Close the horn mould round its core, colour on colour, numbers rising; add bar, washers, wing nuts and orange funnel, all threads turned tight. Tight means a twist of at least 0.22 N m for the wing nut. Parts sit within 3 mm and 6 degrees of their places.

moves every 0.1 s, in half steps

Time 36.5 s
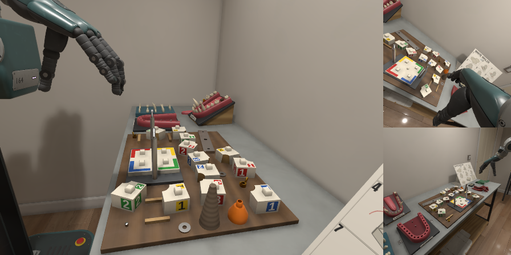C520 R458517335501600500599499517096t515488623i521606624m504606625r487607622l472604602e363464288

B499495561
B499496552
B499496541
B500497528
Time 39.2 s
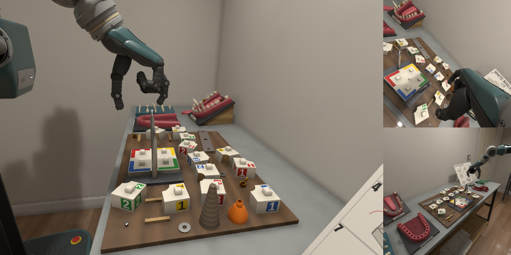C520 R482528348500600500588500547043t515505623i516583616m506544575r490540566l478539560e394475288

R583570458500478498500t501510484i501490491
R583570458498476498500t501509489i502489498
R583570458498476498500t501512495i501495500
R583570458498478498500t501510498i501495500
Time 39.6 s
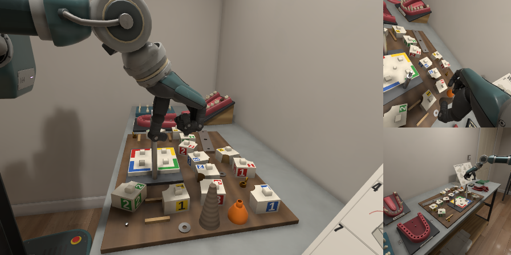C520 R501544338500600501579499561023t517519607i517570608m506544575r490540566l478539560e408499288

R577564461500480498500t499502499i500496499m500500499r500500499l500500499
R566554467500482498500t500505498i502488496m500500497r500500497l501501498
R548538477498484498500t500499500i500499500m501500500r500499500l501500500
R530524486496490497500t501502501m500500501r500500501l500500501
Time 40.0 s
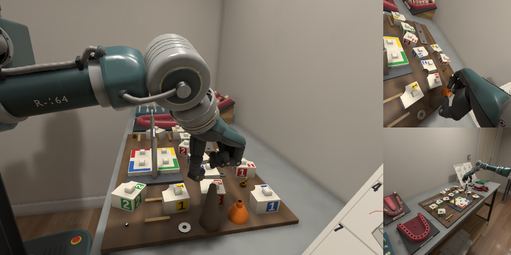C520 R516557331500600501570499572012t517526605i518562606m506544573r490540565l479539559e421520298

R515512492498496498500
hold
Rt500501500
hold
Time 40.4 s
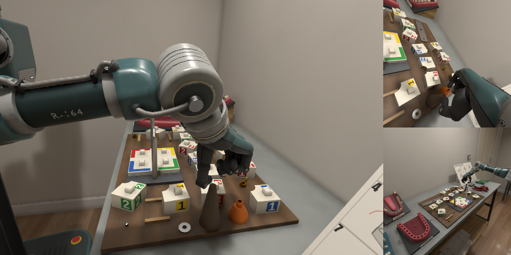C520 R518559330501600501568499573014t517526607i517567608m506544574r490540566l478539560e423522300

hold
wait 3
R494494501
hold
hold
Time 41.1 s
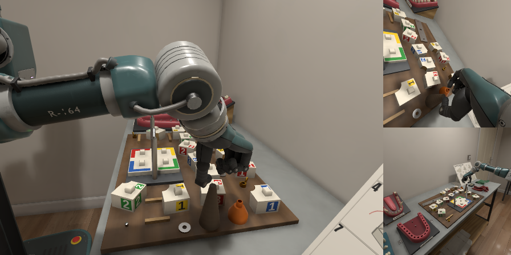C520 R518558329501600501568499573014t517526607i517567608m506544574r490540566l478539560e423522299

hold
hold
Re503484496
Re501470492
Re501468492
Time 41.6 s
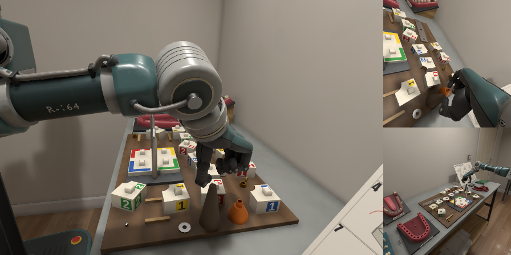C520 R518558330501600501568499573014t517526607i517567608m506544574r490540566l478539560e423518298

Re503478496
R498498502e504480499
Re504480499
Re504480499
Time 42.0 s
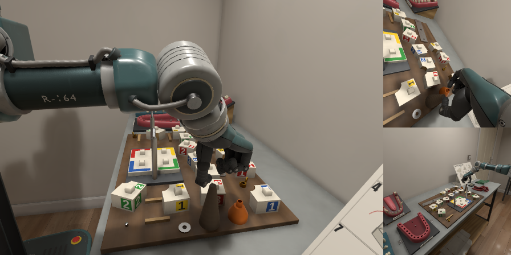C520 R518558329501600501568499573014t517526607i517567608m506544574r490540566l478539560e423513297

Re502482498
Re504478499
hold
Re506486501
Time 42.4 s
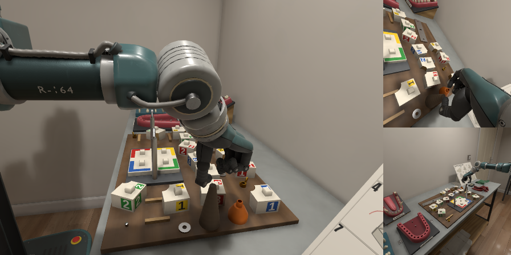C520 R518558329501600501569499573014t517526607i517567608m506544574r490540566l478539560e423509296

R496500501498498500500e506484501
R498496502e504482501
R498498502500500500500e504486501
hold
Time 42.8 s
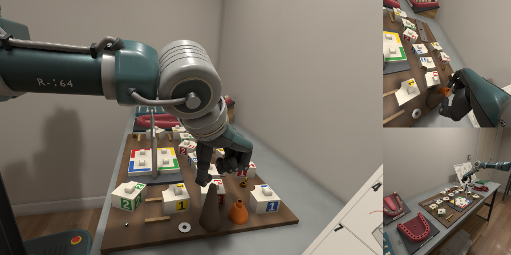C520 R518558329501600500568499573014t517526607i517567608m506544574r490540566l478539560e423505296

hold
R496498501
hold
hold
R494512497
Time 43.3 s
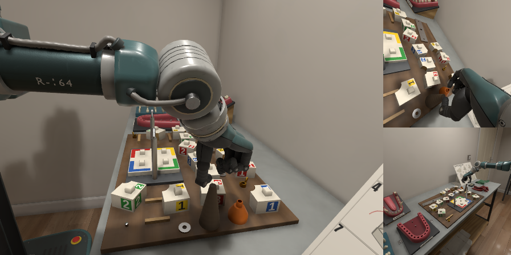C520 R518558329501600500568499573014t517526607i517567608m506544574r490540566l478539560e423505296

R491528493500502500500
R493534493
R494528497
R496516499
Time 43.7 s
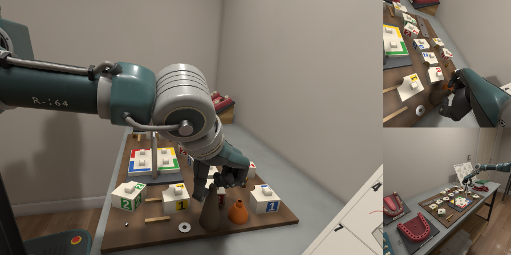C520 R517565328501600500569499573014t517526607i517567608m506544574r490540566l478539560e422506296

hold
R498498502
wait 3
Rt500505500i500495500
hold
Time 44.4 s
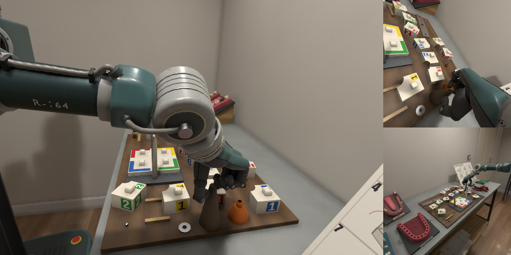C520 R517565328501600500569499573011t517529607i517565608m506544574r490540566l478539560e422506296

Ri500495500
Rt500502500i500495500
Ri500495500
Rt500502500i500495500
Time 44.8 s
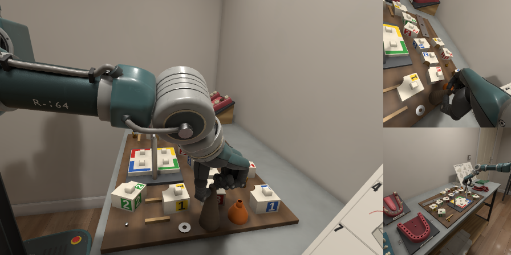C520 R517565328501600500569499573005t517531607i518560608m506544574r490540566l478539560e422506296

Rt500500499i500499499
Rt501503497i501496497m500500499r500500499l501500499
Rt501507496i502492495m500500497r500500497l501500497
Rt501510495i502490494
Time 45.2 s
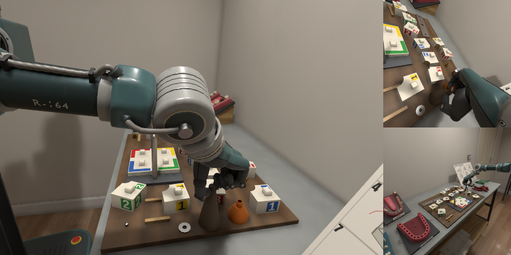C520 R517565328501600500569499573005t518532606i519560608m506544572r490540564l479539558e422506296

Rm500500497r500500497l501500497
Rt501511495i502488494m500500497r500500497l501500497
Rm500500497r500500497
Rm500500497r500500497l500500498
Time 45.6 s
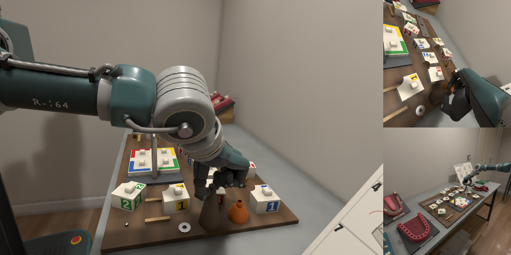C520 R517565328501600500569499573005t518532607i519560608m506544568r491540561l480539555e422506296

Rm500500497r500500497l500500498
hold
R498496502m500500497r499501498l500501498
R496482501
